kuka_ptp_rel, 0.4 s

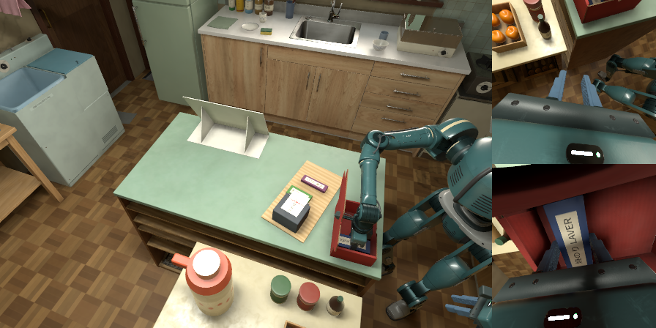R joints 92 11 -104 73 -84 77 -86, 518 -25 897, 0 0 -100, -54 -84 0, 55. L joints 83 88 -75 120 -67 68 -35, 394 288 1027, 24 -51 -83, -91 -42 0, 30. Torso joints 388. Base. Camera 1062 375 1945, -18 -65 -74, -96 28 -1

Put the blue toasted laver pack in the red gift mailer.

R: PTP_REL {A1 -1.67, A2 -0.55, A3 -0.70, A4 -1.39, A5 -0.94, A6 -1.36, A7 -0.59}
R: GRIP(49.9)
